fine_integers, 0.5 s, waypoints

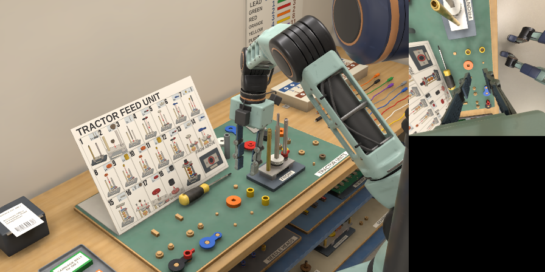R 542 95 953, -7 11 -99, -86 -52 0, 36. Base. Camera -520 593 1748, 81 -29 -52, -36 -93 -4
54159,9529,95260,-26745,15134,1792,3558,0,0,0

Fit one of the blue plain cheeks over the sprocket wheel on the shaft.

45533,21228,87243,-26409,17017,164,3559,1,0,0
